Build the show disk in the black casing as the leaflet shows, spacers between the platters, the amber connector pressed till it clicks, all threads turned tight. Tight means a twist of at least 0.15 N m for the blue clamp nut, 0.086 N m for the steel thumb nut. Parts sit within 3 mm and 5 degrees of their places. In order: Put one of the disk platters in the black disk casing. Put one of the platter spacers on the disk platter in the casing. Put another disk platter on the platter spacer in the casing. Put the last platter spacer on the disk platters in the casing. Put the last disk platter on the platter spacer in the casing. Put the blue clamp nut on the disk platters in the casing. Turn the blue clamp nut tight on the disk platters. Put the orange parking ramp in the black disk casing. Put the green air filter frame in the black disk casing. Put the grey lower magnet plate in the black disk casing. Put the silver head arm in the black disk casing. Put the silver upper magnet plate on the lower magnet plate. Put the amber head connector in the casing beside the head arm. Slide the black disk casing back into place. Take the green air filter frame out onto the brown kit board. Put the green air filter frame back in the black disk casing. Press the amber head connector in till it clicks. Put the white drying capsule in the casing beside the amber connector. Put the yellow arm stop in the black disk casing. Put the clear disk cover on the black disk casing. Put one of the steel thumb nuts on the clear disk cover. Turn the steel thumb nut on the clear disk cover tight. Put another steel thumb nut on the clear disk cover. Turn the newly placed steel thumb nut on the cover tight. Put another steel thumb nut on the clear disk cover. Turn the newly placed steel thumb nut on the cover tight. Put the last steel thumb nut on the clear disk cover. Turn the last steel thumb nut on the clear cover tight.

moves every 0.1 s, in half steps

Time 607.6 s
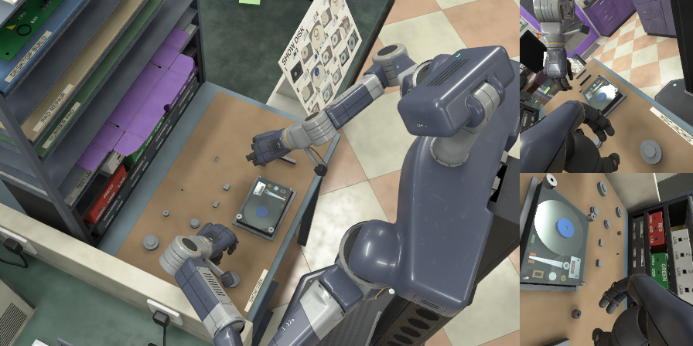C561 R512846456486586549411510455028t515524624i524568626m506567625r491540566l479539559e597802498 L486840379500600500442500419024t515473624i524434625m507434625r490460566l479461560e503773294

R503498505479476488500t500502500i500497500m500498500
R503498505479476488500t500502500i500499500m500499500
R504498505478476486500t500505500i500498500m500499500r500501498l500501498
R503498505478478486500t500501500i500499500m499500500r500500501l500501500
R502498504479478488500t500501500i501500500m500501500l500500501e495450522
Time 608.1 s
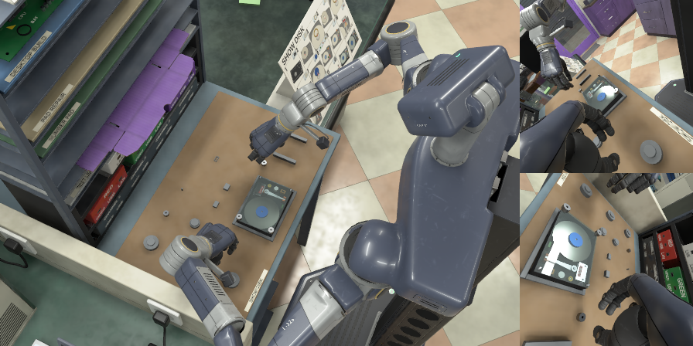C561 R513846456488595530424510436022t515528624i524565625m506565625r491540565l478539558e599789506 L486840379500600500442500419024t515473624i524434625m507434625r490460566l479461560e503773294

R502500504479476488500i500501500
R502500504478476486500
R502498504478478486500
R502502504480480490500
R503510501483484492500
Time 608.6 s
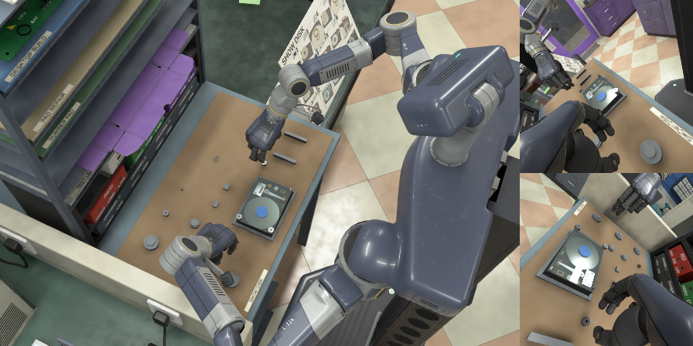C561 R513847457496600507441503419024t515527624i524566625m506567625r491540566l478539560e597783508 L486840379500600500442500419024t515473624i524434625m507434625r490460566l479461560e503773294

R502516499488486492500
R503518501490488493500e484512494
R503518501491490495500e489510494
R503516501
R502516499
